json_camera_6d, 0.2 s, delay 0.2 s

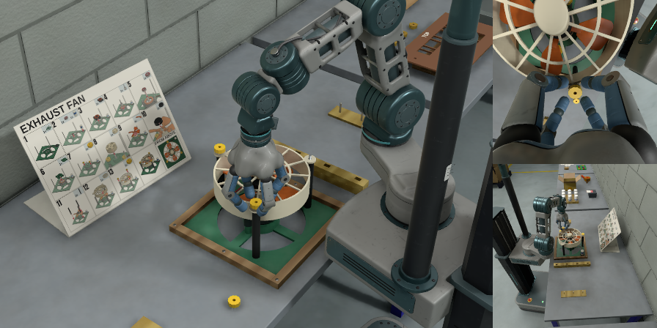R 20 75 1594, 1 78 62, 40 57 -72, 38, tips 0 -29 157, 28 0 157, 0 28 157, -29 0 157. Base. Camera 2024, 0 -78 -63
{"arm": {"position": [0.020, 0.075, 1.594], "rotation": [0.915, -0.257, 0.310, 0.402, 0.569, -0.717], "gripper": 0.038, "thumb": [0.000, -0.029, 0.157], "index": [0.028, 0.000, 0.157], "middle": [0.000, 0.028, 0.157], "ring": [-0.029, 0.000, 0.157]}, "base": [0.000, 0.000, 0.000]}

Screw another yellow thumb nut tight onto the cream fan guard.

{"arm": {"position": [0.020, 0.075, 1.594], "rotation": [0.186, -0.615, 0.766, 0.983, 0.117, -0.145], "gripper": 0.033, "thumb": [0.000, -0.025, 0.157], "index": [0.025, 0.000, 0.157], "middle": [0.000, 0.025, 0.157], "ring": [-0.025, 0.000, 0.157]}, "base": [0.000, 0.000, 0.000]}
